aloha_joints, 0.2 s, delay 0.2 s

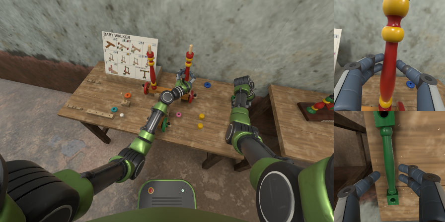R joints 20 36 55 -40 -85 -98, 630 -495 58, 0 0 -100, 19 98 0, 37, tips 0 -28 145, 12 26 147, -12 26 146. L joints -26 19 83 69 -31 24, 732 -120 281, 97 -25 0, -25 -97 0, 22, tips 0 20 145, 12 -18 146, -12 -20 146. Torso joints 589. Base. Head 0 57. Camera 105 -2 841, 54 0 -84, 0 -100 0
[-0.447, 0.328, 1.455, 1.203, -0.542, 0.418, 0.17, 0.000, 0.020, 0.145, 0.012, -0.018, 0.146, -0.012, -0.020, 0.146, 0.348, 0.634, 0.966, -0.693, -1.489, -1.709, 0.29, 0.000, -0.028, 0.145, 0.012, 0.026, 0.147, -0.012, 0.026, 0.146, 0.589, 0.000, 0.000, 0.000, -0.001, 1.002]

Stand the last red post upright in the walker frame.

[-0.445, 0.323, 1.440, 1.247, -0.534, 0.376, 0.06, 0.000, -0.007, 0.133, 0.012, 0.008, 0.134, -0.012, 0.006, 0.135, 0.347, 0.651, 0.867, -0.699, -1.425, -1.655, 0.29, 0.000, -0.028, 0.145, 0.012, 0.026, 0.147, -0.012, 0.026, 0.146, 0.589, 0.000, 0.000, 0.000, -0.001, 1.002]
